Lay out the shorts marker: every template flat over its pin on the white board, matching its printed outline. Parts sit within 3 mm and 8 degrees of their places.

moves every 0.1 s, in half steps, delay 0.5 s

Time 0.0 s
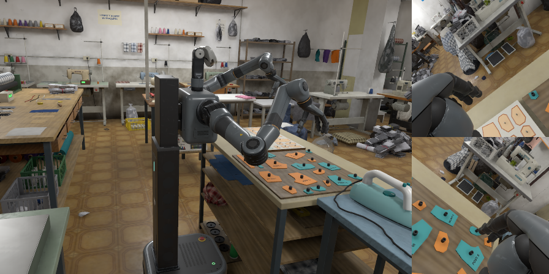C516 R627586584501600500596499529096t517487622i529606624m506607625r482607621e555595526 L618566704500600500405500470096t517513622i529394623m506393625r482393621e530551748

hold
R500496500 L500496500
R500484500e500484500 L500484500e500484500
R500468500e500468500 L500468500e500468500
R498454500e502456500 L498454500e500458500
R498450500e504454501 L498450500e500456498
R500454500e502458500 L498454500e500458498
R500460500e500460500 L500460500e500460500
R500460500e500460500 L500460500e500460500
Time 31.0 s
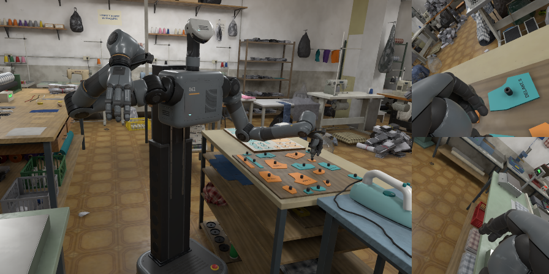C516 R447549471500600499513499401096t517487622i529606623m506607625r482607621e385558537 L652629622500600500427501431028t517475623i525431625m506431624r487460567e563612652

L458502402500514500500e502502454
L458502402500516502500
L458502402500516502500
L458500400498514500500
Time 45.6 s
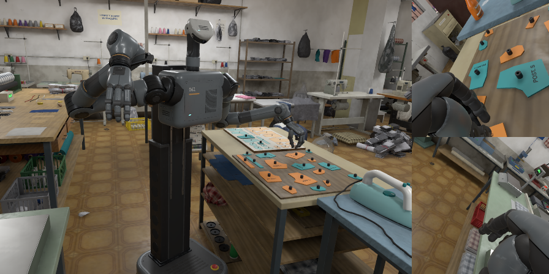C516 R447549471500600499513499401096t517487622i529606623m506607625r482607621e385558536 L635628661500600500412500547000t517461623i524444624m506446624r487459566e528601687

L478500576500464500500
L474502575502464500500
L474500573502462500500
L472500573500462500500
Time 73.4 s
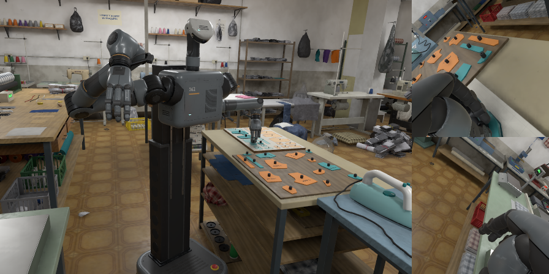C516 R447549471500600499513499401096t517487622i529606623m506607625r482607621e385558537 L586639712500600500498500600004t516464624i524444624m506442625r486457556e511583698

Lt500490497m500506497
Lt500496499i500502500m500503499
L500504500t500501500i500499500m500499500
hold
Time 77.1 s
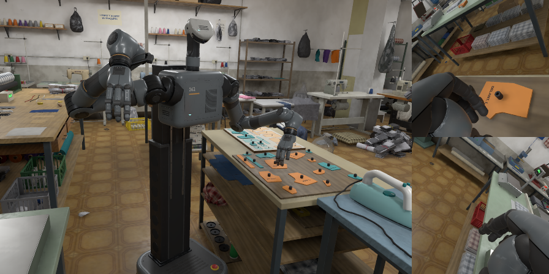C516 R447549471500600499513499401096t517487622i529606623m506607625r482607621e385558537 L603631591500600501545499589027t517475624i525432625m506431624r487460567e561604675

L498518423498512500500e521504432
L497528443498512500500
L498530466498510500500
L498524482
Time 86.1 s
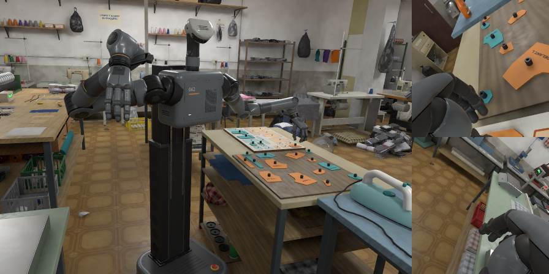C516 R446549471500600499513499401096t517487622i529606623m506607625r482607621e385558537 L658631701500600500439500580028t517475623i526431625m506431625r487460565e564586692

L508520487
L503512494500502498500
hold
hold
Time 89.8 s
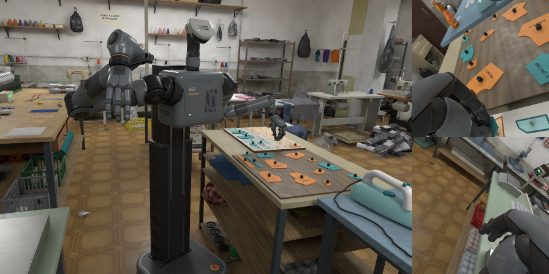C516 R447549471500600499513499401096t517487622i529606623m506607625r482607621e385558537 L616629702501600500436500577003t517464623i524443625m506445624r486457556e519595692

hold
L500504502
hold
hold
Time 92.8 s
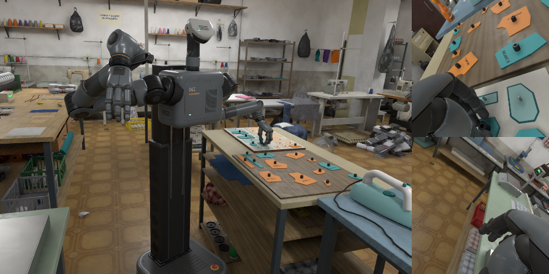C516 R447549471500600499513499401096t517487622i529606623m506607625r482607621e385558537 L603638706500600500433500575024t517474623i525433624m506433624r487458559e510595688

L553500400498520500500
L553500400498520500500
L553500402500520500500
L553500402500522500500
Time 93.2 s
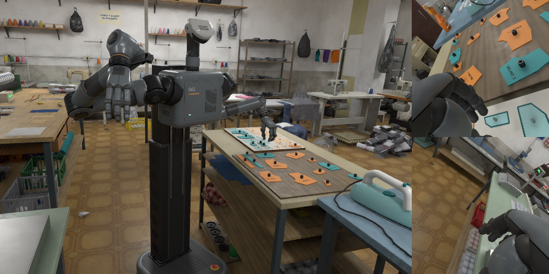C516 R446549471500600499513499401096t517487622i529606623m506607625r482607621e385558537 L608630696500600501442499581028t517476623i526431624m506431624r487459565e515596689

L553500402500520500500
L553498402500520498500
L553498402498520498500
L553500400498520500500
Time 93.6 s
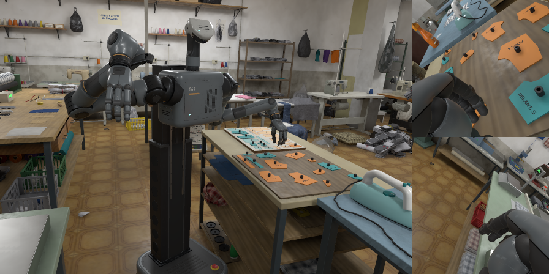C516 R447549471500600499513499401096t517487622i529606623m506607625r482607621e385558537 L620630674500600500455500589028t517476623i526431624m506431624r487460567e527599689

L553500400500520500500
L553500402500520498500
L551500402498520498500e581502454
L551500402498520500500e580498446
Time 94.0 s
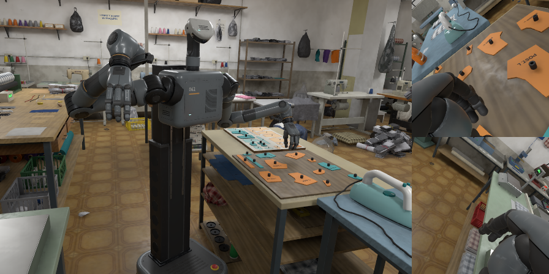C516 R447549471500600499513499401096t517487622i529606623m506607625r482607621e385558537 L631630653500600501469499595028t517476623i526431624m506431624r487460567e543601686

L548504409500520500500
L543510419500520498500
L532522438498520498500
L522528454498520498500
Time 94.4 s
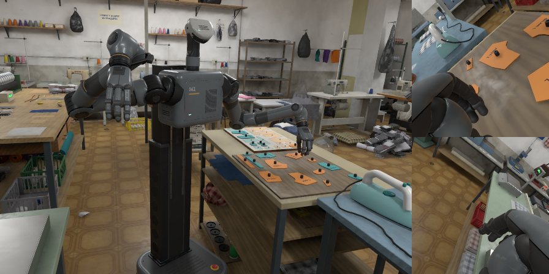C516 R447549471500600499513499401096t517487622i529606623m506607625r482607621e385558537 L643630632500600500484500599028t517476623i526431624m506431624r487460567e561601679

L514528474500514500500
L508522487500508500500
L503512494
hold
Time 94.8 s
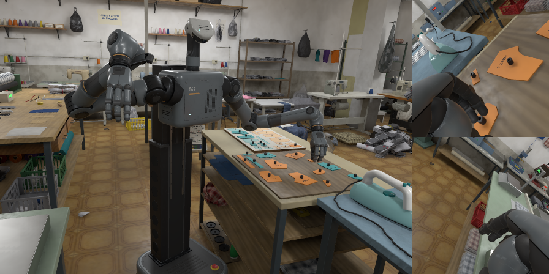C516 R447549470500600499513499401096t517487622i529606623m506607625r482607621e385558537 L653632613500600500499500600028t517476623i526431624m506431624r487460567e576598667

hold
hold
L500510500t500496500i500504500m500504500
L500518498
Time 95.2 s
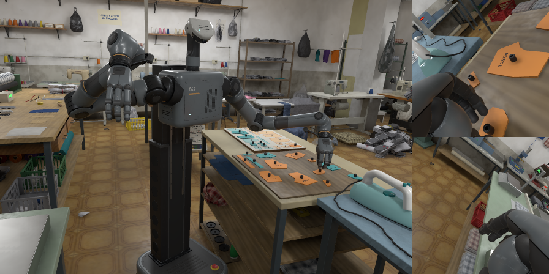C516 R447549471500600499513499401096t517487622i529606623m506607625r482607621e385558537 L656638608500600500508500600028t517476623i526431624m506431624r487460567e580598663

L500520498t500496500i500504500m500504500
L500514498t500497500i500505500m500504500
L498508500t500497500m500504500
Lt500497500i500505500m500504500
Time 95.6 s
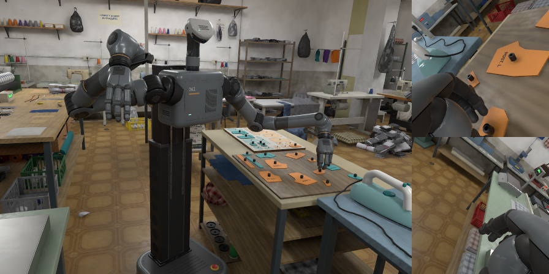C516 R447549471500600499513499401096t517487622i529606623m506607625r482607621e385558537 L656638608500600500508500600027t517475623i525432625m506432624r487460567e579598663

Lt500497500i500505500m500505500
Lt500497500i500505500m500505500
Lt500497500i500505500m500505500
Lt500496500i500505500m500505500
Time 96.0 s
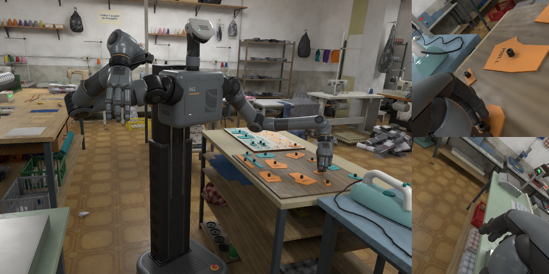C516 R447549471500600499513499401096t517487622i529606623m506607625r482607621e385558537 L656642607500600500508500600017t517471623i525438625m506437624r487460567e579599663

Lt500501500i500505500m500505500
L500498500t500498499i500501499m500501499
L500488500t501493498i500502498m500502498r500500498
L500476500t501488497i500502499m500502498r500500497
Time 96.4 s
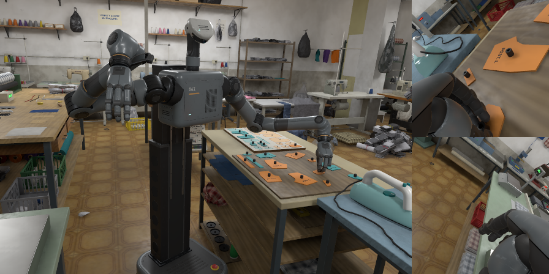C516 R447549471500600499513499401096t517487622i529606623m506607625r482607621e385558537 L655642607500600500508500600008t517467623i524443625m506443625r487460567e579599663

L501462504500496500500i500503499m500503498
L501456510500488500500i500505498m500504498r500500497
L499456520500478500500i499507498m500505498r500500497
L498466534500468500500
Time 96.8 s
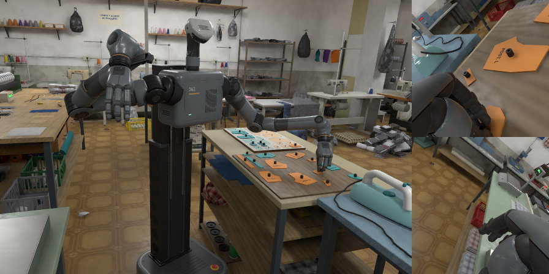C516 R447549471500600499513499401096t517487622i529606623m506607625r482607621e385558537 L655641607500600500508500600006t517467623i524445624m506445624r487460566e579598663

L496476546500462500500r500500497
L497486556500462500500
L499494558500462500500
L498498560500462500500t501491497i500505498r500499497
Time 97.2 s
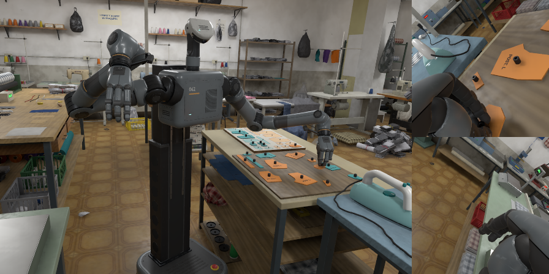C516 R447549470500600499513499401096t517487622i529606623m506607625r482607621e385558537 L656632609500600500499500600004t517465623i524445624m506444624r487459562e578598666

L496500560500462500500
L496502560500462500500
L497502558500462502500e461514509
L497500558502462502500r500499499
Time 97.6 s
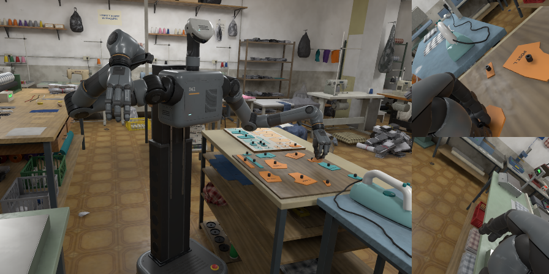C516 R447549471500600499513499401096t517487622i529606623m506607625r482607621e385558537 L655628620500600500471500596004t517465623i524445625m506445624r487459560e569600673

L498500560502462500500
L498500560500462500500
L496502560500462500500
L497500558502462500500
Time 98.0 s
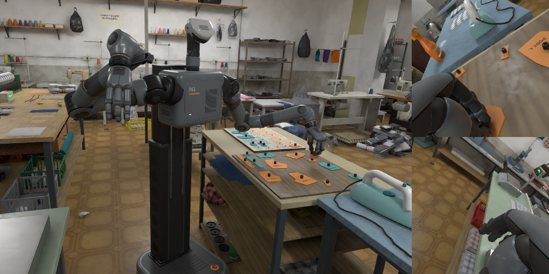C516 R447549471500600499513499401096t517487622i529606623m506607625r482607621e385558537 L654628633500600499446500584004t517465623i524445625m506445624r487458557e560603677

L497500558502462500500
L499500558500462500500
L498500560500462500500
L497502558502462500500
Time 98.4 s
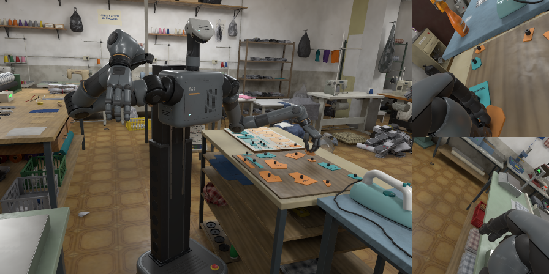C516 R447549471500600499513499401096t517487622i529606623m506607625r482607621e385558537 L654628646500600500424500565004t517465623i524445625m506445624r486458556e552605678

L497500558502462500500
L497500558500462500500
L498500560500462500500
L498502560502462500500
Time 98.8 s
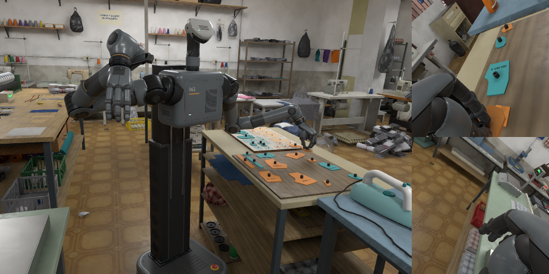C516 R447549471500600499513499401096t517487622i529606623m506607625r482607621e385558537 L653628659500600500409500541004t517465623i524445625m506445624r486458556e547606678

L499500558502462500500
L497500558500462500500
L497500558500462500500
L496500560502462500500
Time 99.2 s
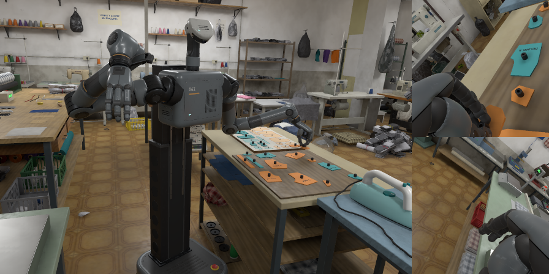C516 R447549471500600499513499401096t517487622i529606623m506607625r482607621e385558537 L652628672500600500401500513004t517465623i524445625m506445624r486458556e543607677

L499500558502462500500
L499500558500462500500
L497502558500462502500
L496500560502462500500
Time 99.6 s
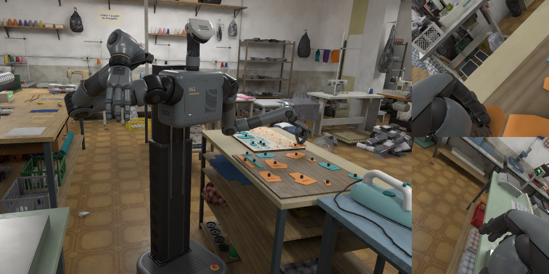C516 R447549471500600499513499401096t517487622i529606623m506607625r482607621e385558537 L652628685500600499401500484004t517465623i524445625m506445624r486458556e543609675

L499500558502462500500
L498500560502462500500
L496500560502462500500
L497500558500462500500
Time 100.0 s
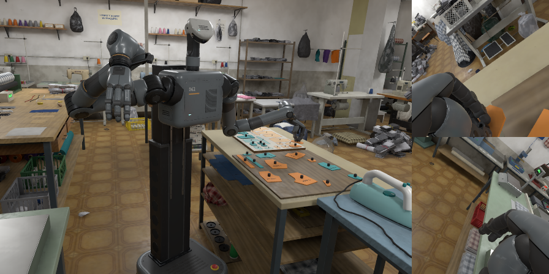C516 R447549471500600499513499401096t517487622i529606623m506607625r482607621e385558537 L651628698500600499410500457004t517465623i524445625m506445624r486458556e545609674

L497504554500462500500
L498508546502462500500
L499518536502460500500
L499528526500462500500
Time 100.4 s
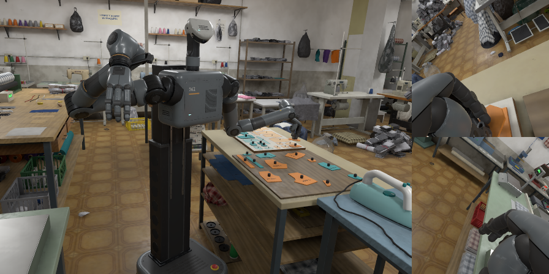C516 R447549471500600499513499401096t517487622i529606623m506607625r482607621e385558537 L650628711500600500426500433004t517465623i524445625m506445624r486458556e549609673

L500530516500474500500
L501522508502486500500
L499512504502494500500
hold
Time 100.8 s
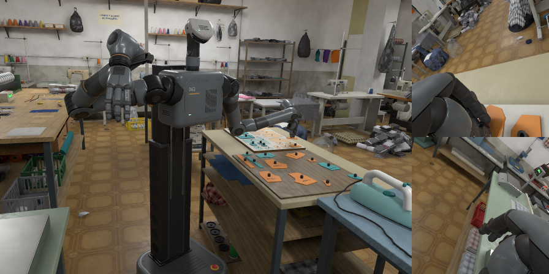C516 R447549471500600499513499401096t517487622i529606623m506607625r482607621e385558537 L650630721500600500448500414004t517465623i524445625m506445624r486458556e554608672

hold
hold
L500502500500496500500
L500504502500492500500
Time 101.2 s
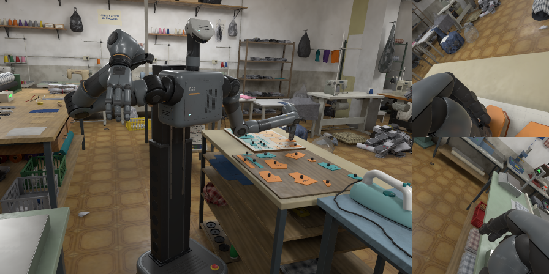C516 R447549471500600499513499401096t517487622i529606623m506607625r482607621e385558537 L650635723500600500460500408004t517465623i524445625m506445624r486458556e557608670

L502506502500492500500
L502508500
L500510500
L498512500
L500512500
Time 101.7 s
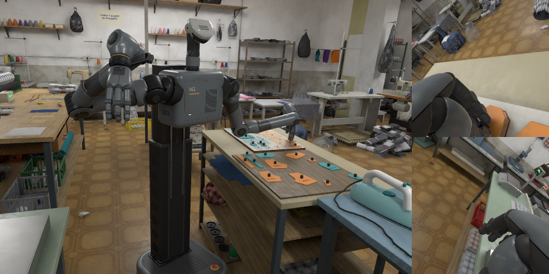C516 R447549471500600499513499401096t517487622i529606623m506607625r482607621e385558537 L650636724500600500462500407004t517465623i524445625m506445624r486458556e557608670

L500512500
L500508500
hold
hold
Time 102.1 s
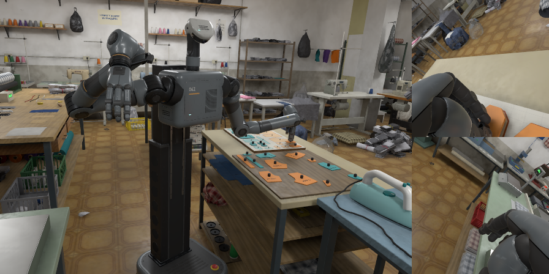C516 R447549471500600499513499401096t517487622i529606623m506607625r482607621e385558537 L650638724500600500465500406004t517465623i524445625m506445624r486458556e557608669

Lt501494498i500504498m500503499
L500504500t500498500i500501500m500501500
Lt500501500i500499500m500499500
Lt500501500i500498500m500498500
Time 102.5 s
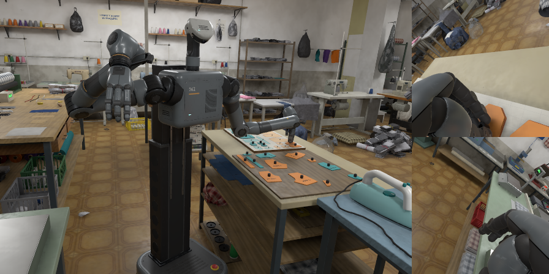C516 R447549470500600499513499401096t517487622i529606623m506607625r482607621e385558537 L650639724500600500465500406004t517465623i524446625m506445624r486458556e557608669

Lt500502500i500498500m500498500
L500502500t500502500i500497500m500497500
L500492500t500507500i501491500m500492500r500501502
L500482500t500512500i501488500m500487500r500501505
L503466492500502500500t500508500i501488500m500491500r500503506
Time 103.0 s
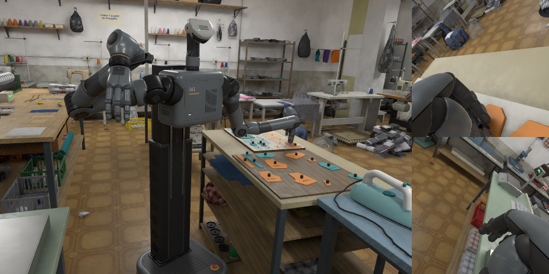C516 R446549470500600499513499401096t517487622i529606623m506607625r482607621e385558537 L650640724500600500465500406007t517467623i524444624m506443624r486458556e557608669

L507456479500504500500t500502500i501494500r500502506
L512460455500508500500r500501505
L519474432500510502500r500499504
L523488412500510502500r500499503
L527496397500512500500e508510469
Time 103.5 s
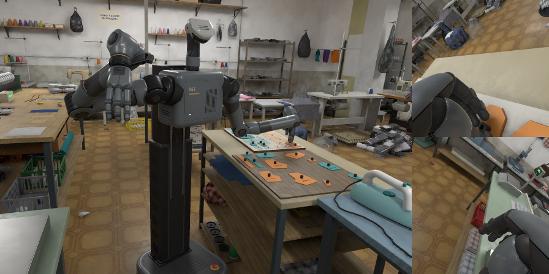C516 R447549471500600499513499401096t517487622i529606623m506607625r482607621e385558537 L650637723500600500464500407024t517475623i525435624m506434624r487459559e558608669

L528500391500512500500e508510469
L528500391500512500500
L528500393498512500500
L528500393498510500500
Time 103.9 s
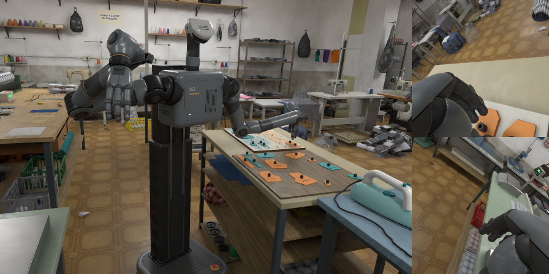C516 R447549471500600499513499401096t517487622i529606623m506607625r482607621e385558537 L654630710500600500458500409027t517475623i526431624m506431624r487460566e560609665

L530500391500510500500
L530500391500512500500
L528500393498512500500
L528500393498512500500
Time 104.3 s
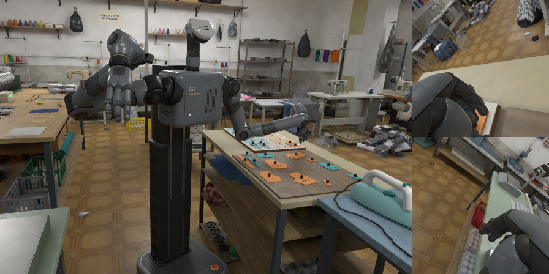C516 R447549471500600499513499401096t517487622i529606623m506607625r482607621e385558537 L659630689500600501451501413027t517475623i526431624m506431624r487459567e562611658

L528500393500512500500e527492463
L528500393500512500500
L527504401500512500500
L523512412498512500500
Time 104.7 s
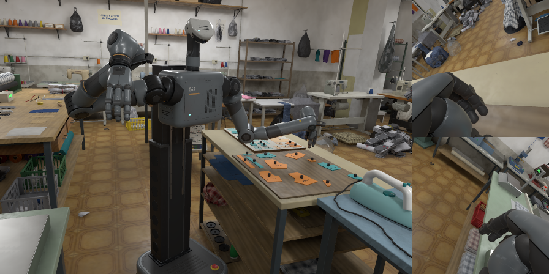C516 R447549471500600499513499401096t517487622i529606623m506607625r482607621e385558537 L665630666500600501444500417027t517475623i526431624m506431624r487459567e566611648

L517522432498512500500
L512528451500510500500
L508528471500508500500
L504522484
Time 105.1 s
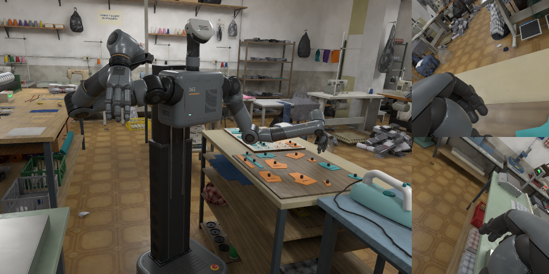C516 R447549471500600499513499401096t517487622i529606623m506607625r482607621e385558537 L671630642500600500437500422027t517475623i526431624m506431624r487459567e572609639

L501514494498502500500
hold
hold
hold
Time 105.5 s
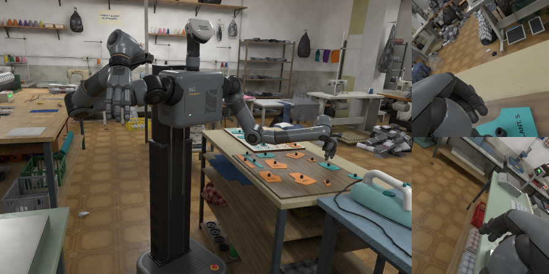C516 R447549470500600499513499401096t517487622i529606623m506607625r482607621e385558537 L675635629500600501431500427027t517475623i526431624m506431624r487459567e573608635

L500508500t500496500i500504500m500505500
L500518500
L500520500t500496500i500504500m500505500
L500516500t500497500i500504500m500505500
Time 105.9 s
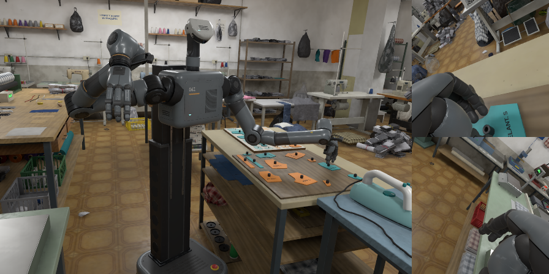C516 R447549471500600499513499401096t517487622i529606623m506607625r482607621e385558537 L675637628500600500430500428027t517475623i526431624m506431624r487459567e573609635

Lt500497500i500504500m500505500
Lt500497500i500504500m500505500
L500500500t500497500i500504500m500505500
Lt500496500i500504500m500505500
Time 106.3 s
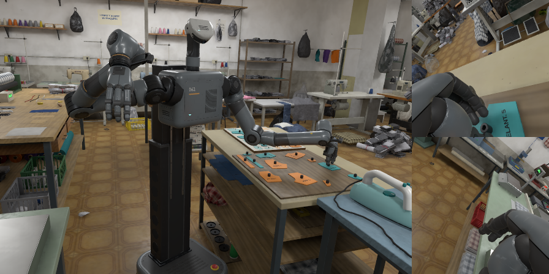C516 R447549471500600499513499401096t517487622i529606623m506607625r482607621e385558537 L675640628500600500430500428020t517471623i525435624m506436624r487459567e572609635

Li500504500m500505500
Lt500501500i500505500m500501500
Li500505500
L500498500t500499500i500500499m500502499
